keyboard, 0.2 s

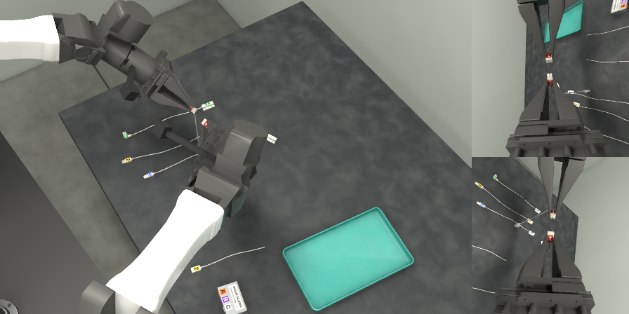R -25 776 520, -4 58 82, 57 -66 49, 10. L -62 775 566, 79 58 -20, -59 65 -47, 9. Camera 1063, 3 86 51, 100 -4 0

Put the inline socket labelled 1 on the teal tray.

R> x10 L> x9
